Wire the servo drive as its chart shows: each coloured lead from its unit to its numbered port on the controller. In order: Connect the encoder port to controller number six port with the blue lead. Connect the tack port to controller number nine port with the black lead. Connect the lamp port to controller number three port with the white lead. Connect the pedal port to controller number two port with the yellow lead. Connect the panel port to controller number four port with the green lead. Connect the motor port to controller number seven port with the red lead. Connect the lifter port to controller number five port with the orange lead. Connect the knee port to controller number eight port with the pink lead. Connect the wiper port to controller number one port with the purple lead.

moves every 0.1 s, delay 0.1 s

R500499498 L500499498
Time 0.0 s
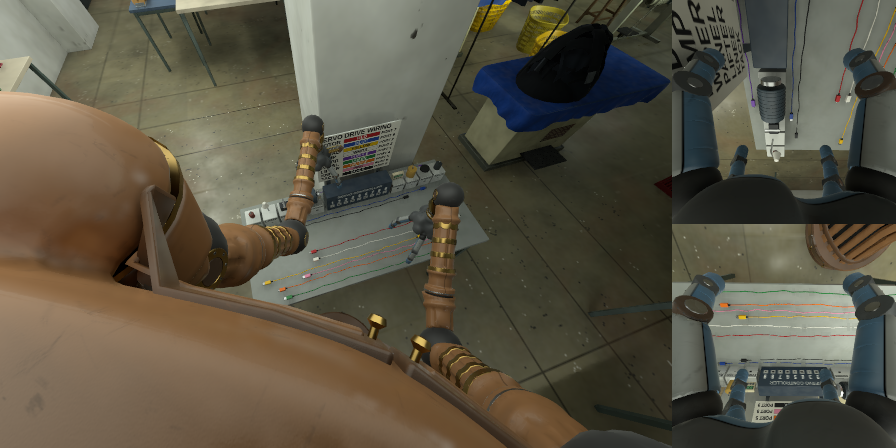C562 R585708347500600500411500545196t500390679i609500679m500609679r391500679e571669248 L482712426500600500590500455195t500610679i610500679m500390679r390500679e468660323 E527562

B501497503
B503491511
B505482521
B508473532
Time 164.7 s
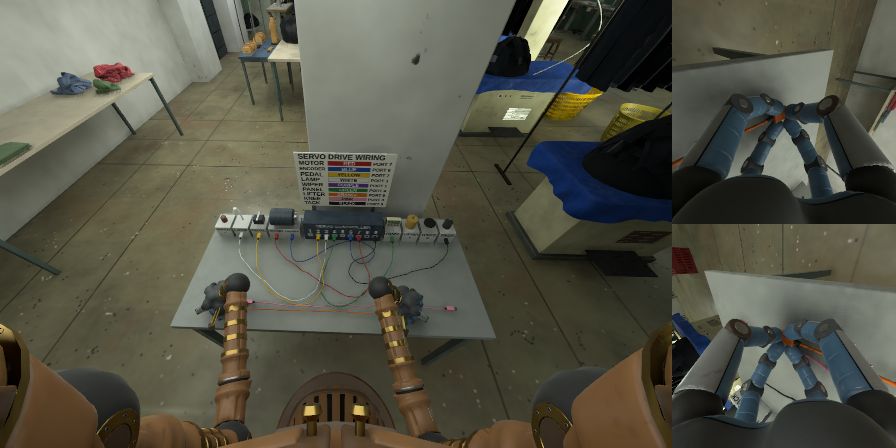C550 R585734332564577499447545572015t500485674i517497676m496519676r489500673e558676230 L374735338436577503442454432012t500514674i518504676m496483676r489500673e443676235 E500550

R498480499 L503479499
R499486499m504492496 L502486499
L501495499
hold
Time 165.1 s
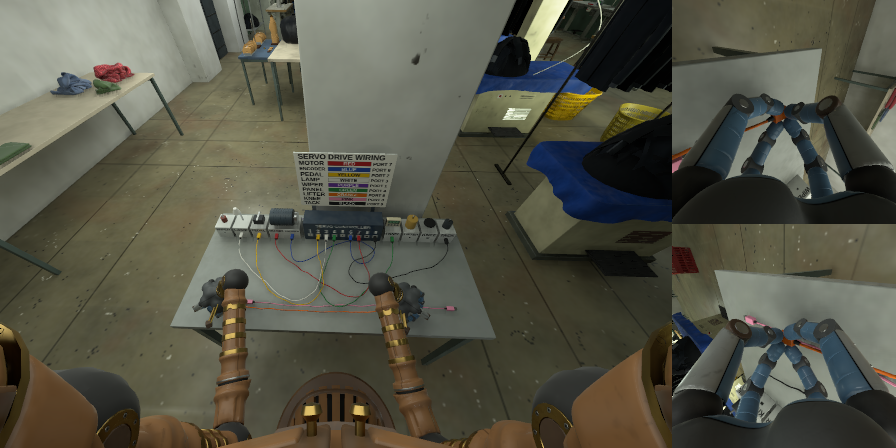C550 R585727332564577499447545572014t500485674i517496676m496519676r489500672e558676230 L375728338436577503442455432012t500514674i518504676m496483676r489500673e443676234 E500550

hold
hold
L500499499
hold
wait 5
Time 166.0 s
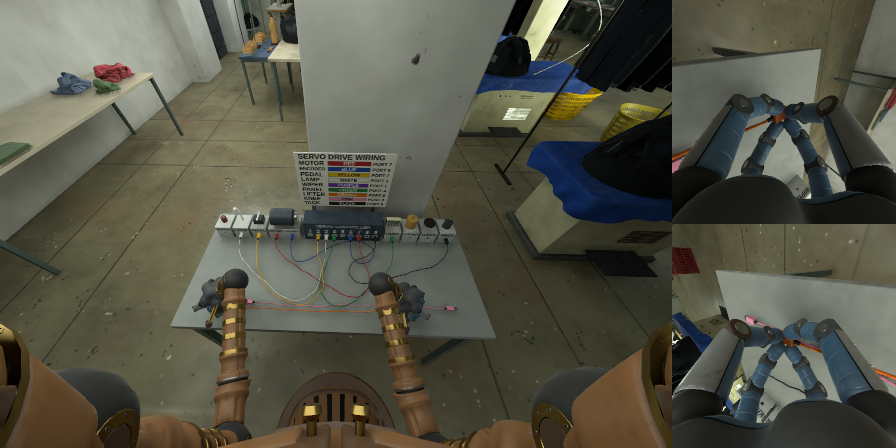C550 R585727332564577499447545572014t500485674i517496675m496519676r489500672e558676230 L375727338436577503442454432012t500514674i518504676m496483676r489500673e443676235 E500550

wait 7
R500497505500496500500 L504495511500504500500
R501495512501492500500 L509490525501508500500
R502492519501488499500 L518485538501512501500
R502490524501484499500 L526483546501516501500
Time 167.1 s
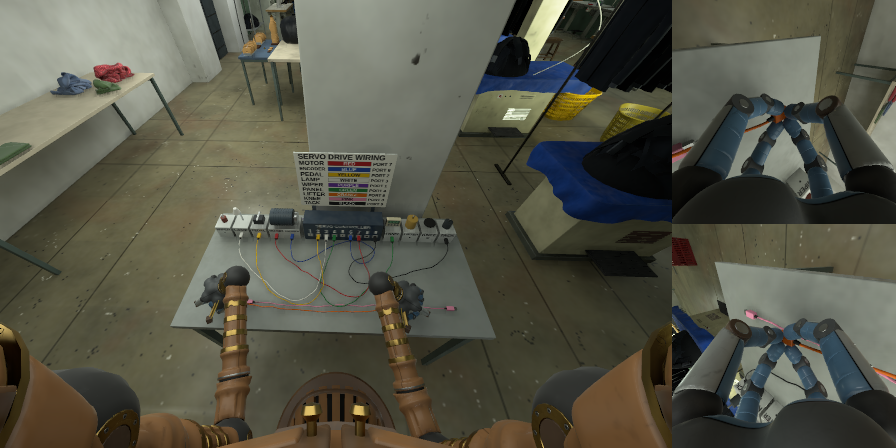C550 R585726335564577503443545569014t500485674i517496675m496518676r489500672e558676231 L377725344436577507438455436012t500514674i518504676m496483675r489500673e443677237 E500550

R502490526502483500500 L535483547501517500500
R503490526502482500500 L541486543501517500500
R503490526502482500500 L546489539502518500500
R502491526502482500500 L549491535502518500500
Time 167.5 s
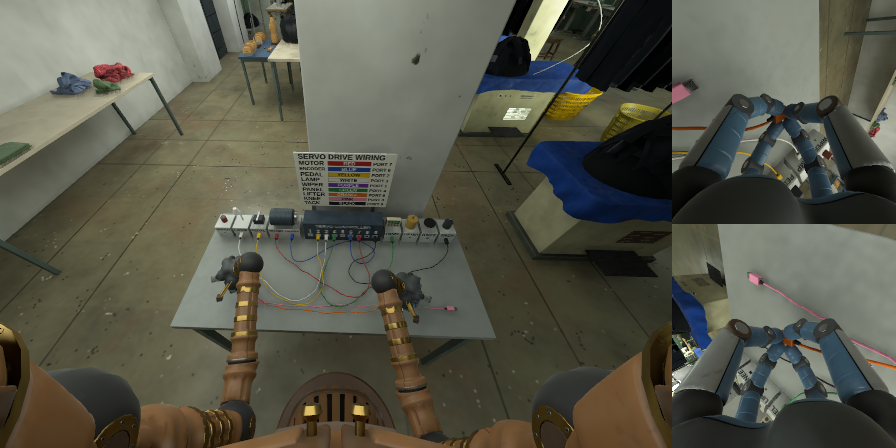C550 R586722347562576520428545553014t500485674i517496675m496518676r489500672e559676231 L391719365439576523425454452012t500514674i518505676m496483675r489500673e443677245 E500550

R502491526502482500500 L552493531502518500500
R503492526502482500500 L554495529502518500500
R504492527502482500500 L555496527502517500500
R505492528502483499500 L556497524501517499500
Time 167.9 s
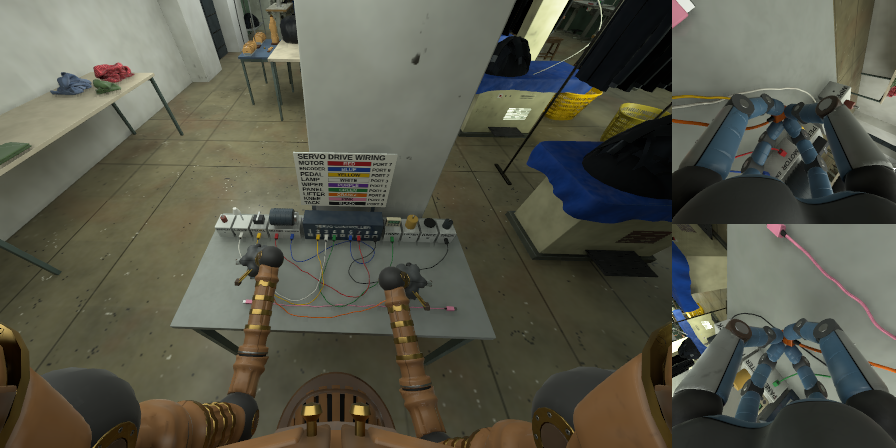C550 R586719360554576537416544532014t500485674i517496675m496518676r489500672e560676231 L414716381448575541415455474012t500514674i518505676m496483675r489500673e444677249 E500550

R504493528503482500500 L557499522501518499500
R504494527502482500500 L558500520502518500500
R505495527502482500500 L559501518502518500500
R505496528502482500500 L559502517501518499500
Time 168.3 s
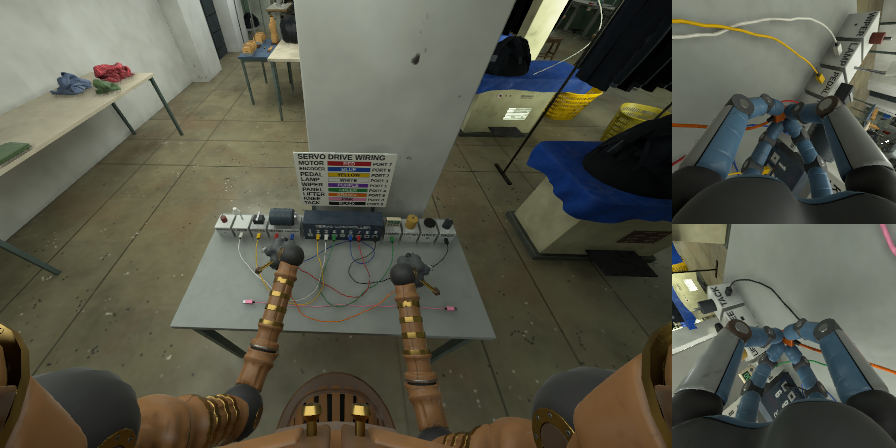C550 R587716373543575551411544510014t500485674i517496675m496518676r489500672e561676234 L440715392460574554411455496012t500514674i518505676m496483675r489500673e446676253 E500550

R506497528502482500500 L559503515501517499500
R506499528502482500500 L559504514502517499500
R506501527502483500500 L559506512502518500500
R506503527502483500500 L559506511501518500500
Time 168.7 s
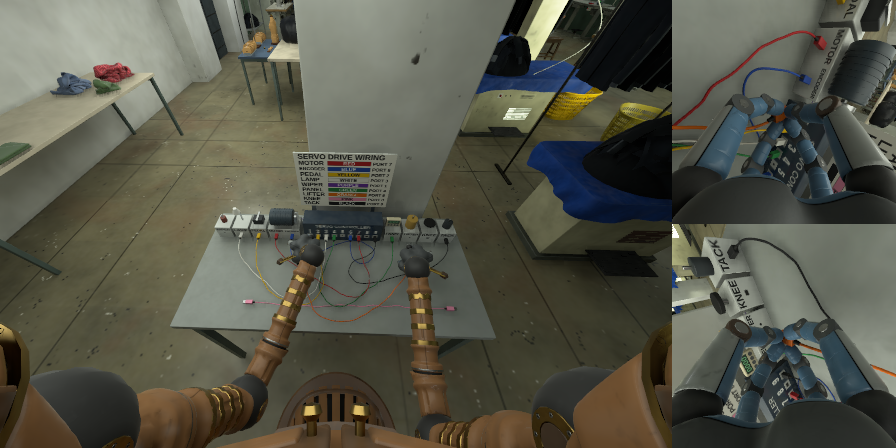C550 R589715385530574561411545489014t500485674i517496675m496518676r489500672e563677240 L464717399473573563412455516012t500514674i518505676m496483675r489500673e448676258 E500550

R507505527502482501500 L559507510501518499500
R507508526502482501500 L559509509501518499500
R507511522502483500500 L555509507501517499500
R507513517502485500500 L548508505501515499500
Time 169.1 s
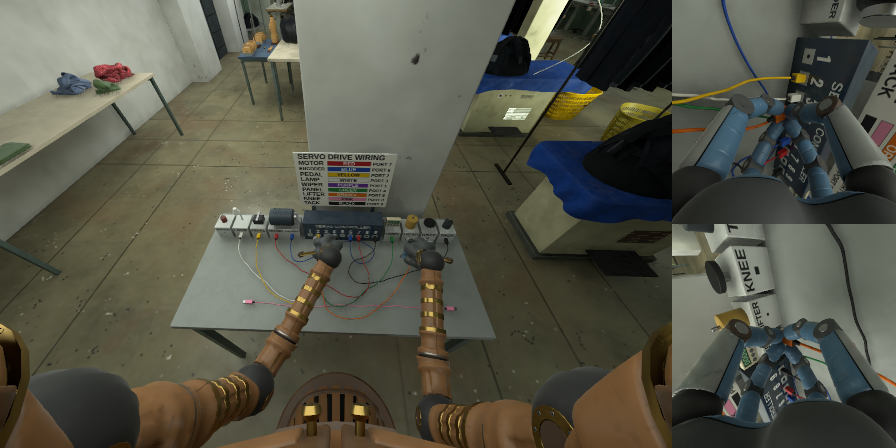C550 R591718399510572568419545464014t500485674i517496675m496518676r489500672e565677249 L495721405493572569422453541012t500514674i518505676m496483675r489500673e451674264 E500550

R504511511501489500500 L535506503501511499500
R503507506501494500500 L522504501501507499500
R501503501501497501500 L509502500
L501500499500501499500
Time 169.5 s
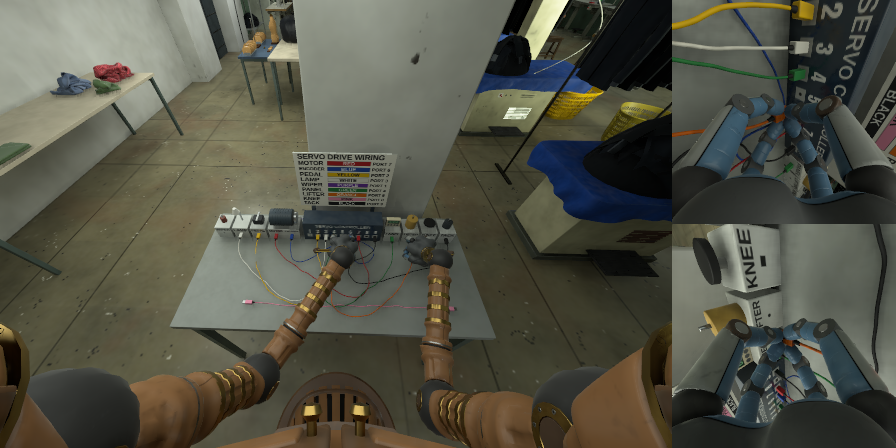C550 R593723405499571570426546451014t500485674i517496675m496518676r489500672e566676255 L512724407505571570429453553012t500514674i518505676m496483675r489500673e453673269 E500550

hold
hold
hold
hold
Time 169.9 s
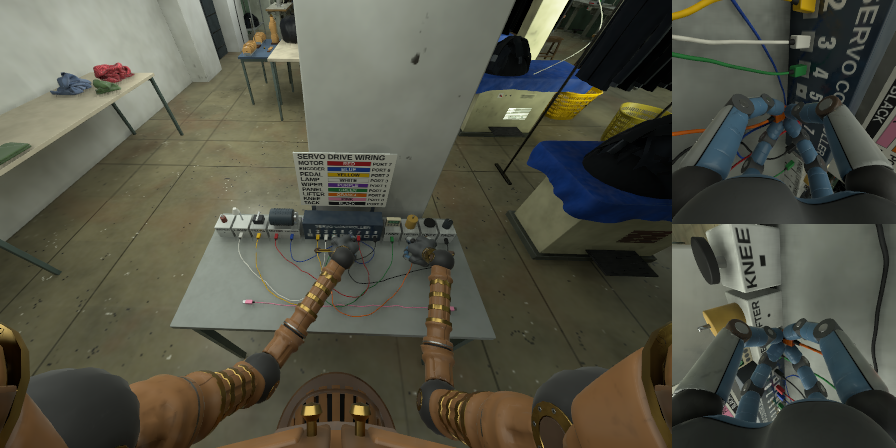C550 R593723405497571571426546451014t500485674i517496675m496518676r489500672e566676255 L513724407506571570430453553012t500514674i518505676m496483675r489500673e454673269 E500550

R498499499
L498499499
R498499499
hold
hold
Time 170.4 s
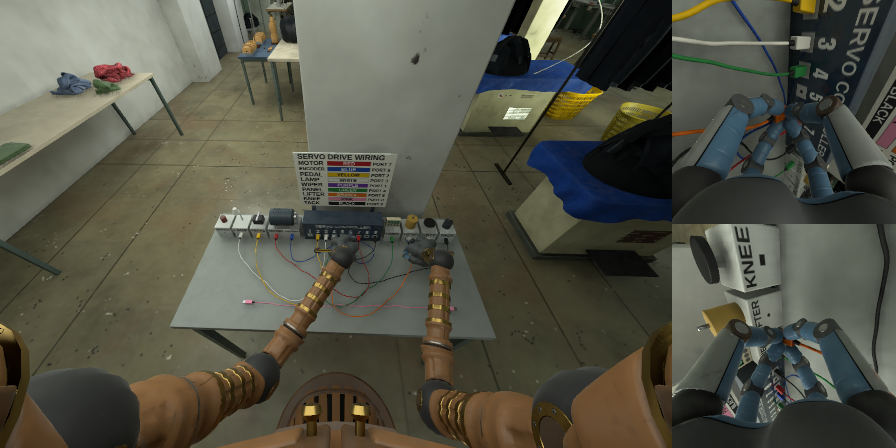C550 R593723405497571571426546451014t500485674i517496675m496518676r489500672e566676255 L512724407506571570429453553012t500514674i518505676m496483675r489500673e453673269 E500550

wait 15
R504505508499500499500 L494504509
R509511517 L491509519
R507510520500500499500 L494509521
R502507516 L498506517
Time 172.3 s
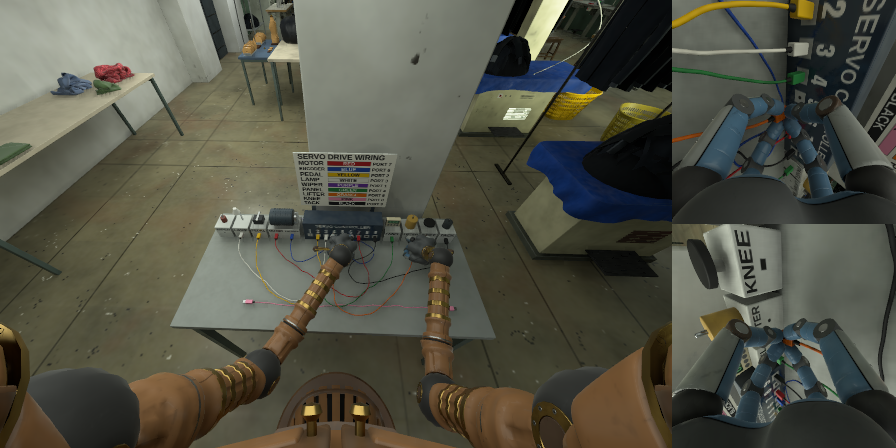C550 R595726410498571570426546450014t500485674i517496675m496518676r489500672e567676260 L510726412506571570430453553012t500514674i518505676m496483675r489500673e454672273 E500550

R499503511 L499502512
R499499508 L499500507
R499498505 L500499505t500499500i491495496m504509496r503500499
R499498503 L500499504
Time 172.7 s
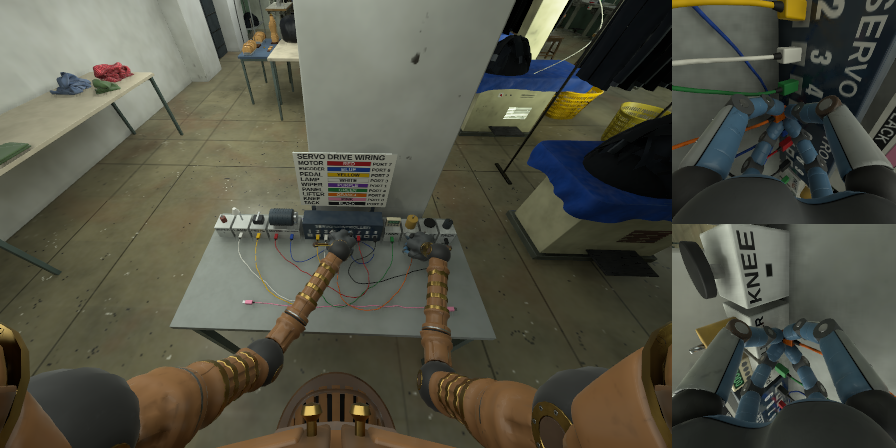C550 R596729415498571570427546450014t500485674i517496675m496518676r489500672e568674265 L510728417506571570429453553012t500514674i518505676m496483675r489500673e455671277 E500550

R499499502 L499499503
R499499502 L499499501t500498499i490495495m504510495
R499499502 L499499502
R499499502 Lr504500498
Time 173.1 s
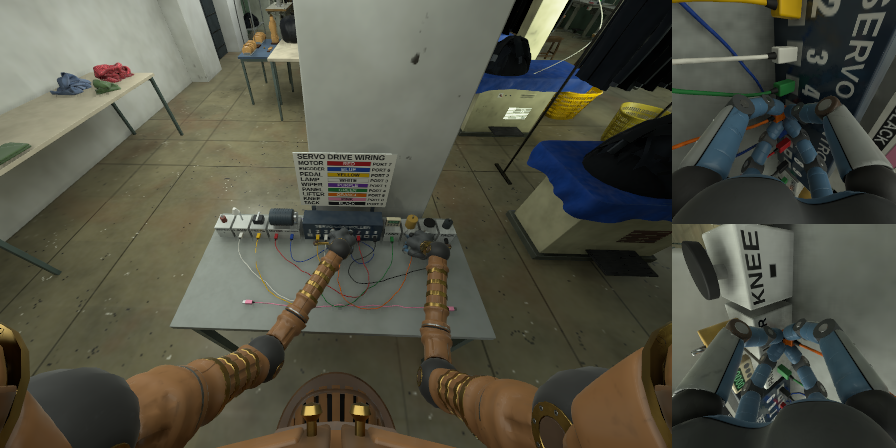C550 R596729417498571570427547451013t500485674i516496675m496518675r489500672e569674267 L510728420506571570430453553011t500514675i518505676m496483676r489500673e455670279 E500550

R499498502
L499500501
hold
hold
